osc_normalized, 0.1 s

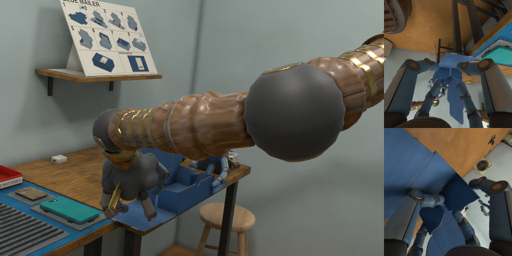R 689 -74 846, 2 79 -61, 2 61 79, 35, tips 0 -26 176, 78 0 179, 0 28 175, -88 1 180. L 623 337 913, 20 -64 -74, 52 71 -48, 64, tips 0 42 179, 42 0 179, 0 -42 179, -42 0 179. Base. Camera 78 1113 1309, 47 -86 -21, -86 -50 11

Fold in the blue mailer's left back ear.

[0.000, 0.000, 0.000, 0.000, 0.000, 0.000, 0.68, 0.000, 0.000, 0.000, 0.000, 0.000, 0.000, 0.000, -0.008, -0.005, 0.000, 0.000, 0.000, 0.000, 0.000, 0.000, 0.000, 0.000, 0.000, 0.34, 0.000, 0.000, 0.000, 0.000, 0.000, 0.000, 0.000, 0.000, 0.000, 0.000, 0.000, 0.000, 0.000, 0.000, 0.000]
